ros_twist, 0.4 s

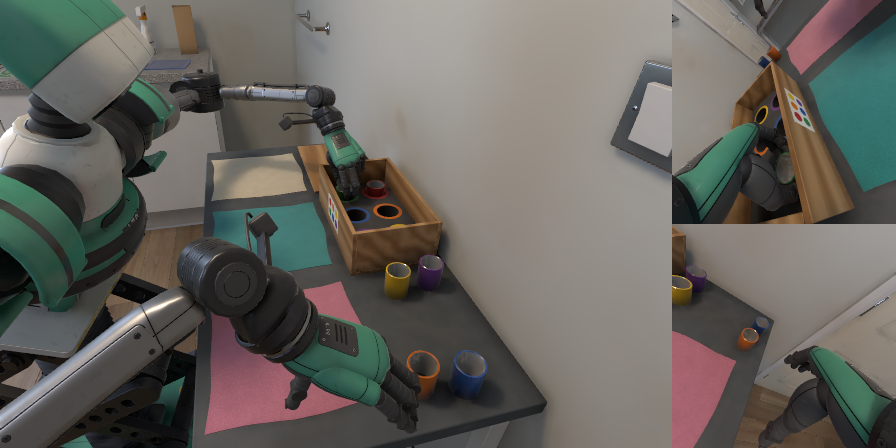R 492 -311 918, 0 0 -100, 100 0 0, 96, tips 15 -12 123, 21 106 124, 4 106 125, -13 107 122, -28 104 102. L 534 283 843, 17 7 -98, -36 93 0, 43, tips 15 -16 124, 24 -74 125, 6 -74 126, -10 -43 56, -22 -42 51. Base. Camera 461 -553 1312, 5 82 -56, 100 -5 2

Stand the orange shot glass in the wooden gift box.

right_twist: {linear: {x: 0.000, y: 0.000, z: 0.000}, angular: {x: 0.00, y: 0.00, z: 0.00}}
right_gripper: {position: 0.096}
right_thumb: {thumb_x: 0.000, thumb_y: 0.000, thumb_z: 0.000}
right_index: {index_x: 0.000, index_y: 0.000, index_z: 0.000}
right_middle: {middle_x: 0.000, middle_y: 0.000, middle_z: 0.000}
right_ring: {ring_x: 0.000, ring_y: 0.000, ring_z: 0.000}
right_little: {little_x: 0.000, little_y: 0.000, little_z: 0.000}
left_twist: {linear: {x: 0.000, y: 0.000, z: 0.000}, angular: {x: 0.00, y: 0.00, z: 0.00}}
left_gripper: {position: 0.055}
left_thumb: {thumb_x: 0.000, thumb_y: 0.010, thumb_z: 0.000}
left_index: {index_x: 0.000, index_y: -0.014, index_z: 0.000}
left_middle: {middle_x: 0.000, middle_y: -0.021, middle_z: 0.000}
left_ring: {ring_x: 0.001, ring_y: 0.004, ring_z: 0.015}
left_little: {little_x: 0.000, little_y: 0.004, little_z: 0.012}
cmd_vel: {linear: {x: 0.000, y: 0.000}, angular: {z: 0.000}}
